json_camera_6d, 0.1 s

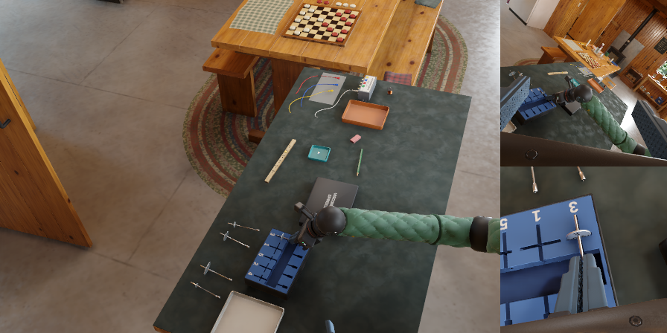R 142 241 1722, -48 38 79, 45 -68 59, 2. L 108 349 1071, -5 -67 74, 88 -38 -28, 110. Camera 1471, -9 -69 -72
{"right": {"position": [0.142, 0.241, 1.722], "rotation": [-0.758, -0.634, -0.155, 0.445, -0.676, 0.587], "gripper": 0.002}, "left": {"position": [0.108, 0.349, 1.071], "rotation": [-0.472, -0.639, -0.607, 0.880, -0.382, -0.282], "gripper": 0.110}}

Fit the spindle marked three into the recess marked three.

{"right": {"position": [0.143, 0.245, 1.727], "rotation": [-0.758, -0.634, -0.155, 0.445, -0.676, 0.587], "gripper": 0.000}, "left": {"position": [0.108, 0.349, 1.071], "rotation": [-0.471, -0.639, -0.608, 0.880, -0.381, -0.282], "gripper": 0.110}}
